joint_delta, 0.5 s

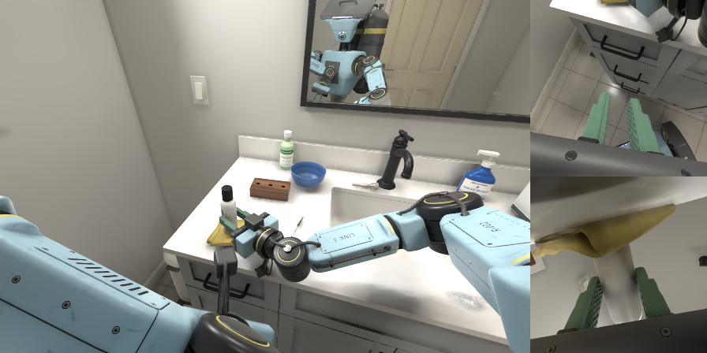R joints 55 53 -91 114 -40 -51 -71, 531 -177 66, 96 27 -9, -27 96 2, 40. L joints 103 -6 -107 129 -122 89 -78, 283 -67 94, 58 -12 -81, -53 -81 -26, 22. Torso joints 286. Camera 100 -43 469, 74 -41 -53, -48 -88 0

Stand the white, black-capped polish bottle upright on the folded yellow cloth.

R492495499486488504508492 L500500500499500499499500
